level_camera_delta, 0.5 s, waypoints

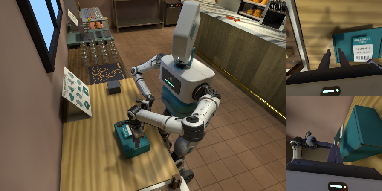R -38 875 772, -38 0 -93, 0 100 0, 0. L -41 868 603, 0 100 0, -41 0 91, 31. Base. Camera 1008, 0 64 77, 100 0 0

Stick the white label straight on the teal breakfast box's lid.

R499523502503501499500 L464503556499500501500
